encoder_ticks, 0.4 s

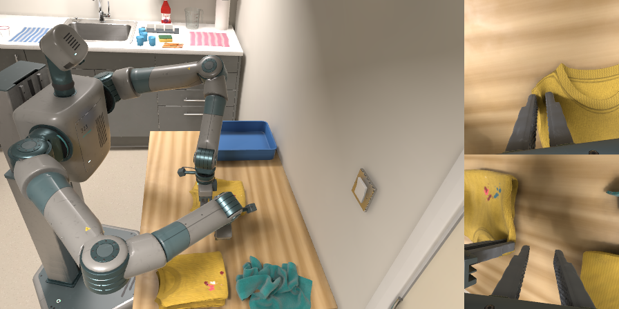R joints 87 42 -91 95 -69 72 32, 609 -139 881, -14 45 -88, 25 -85 -47, 39. L joints 109 8 -128 106 -81 48 106, 533 -15 801, 2 -8 -100, -28 96 -8, 14. Torso joints 631. Base. Camera 704 -914 1798, -7 79 -61, 98 16 8
3038,2527,1017,3126,1262,2863,2409,39,3283,2140,593,3257,1126,2591,3250,14,631,0,0,2048

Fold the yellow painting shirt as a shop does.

3038,2526,1017,3126,1263,2864,2409,39,3283,2148,587,3268,1115,2584,3257,4,631,0,0,2048
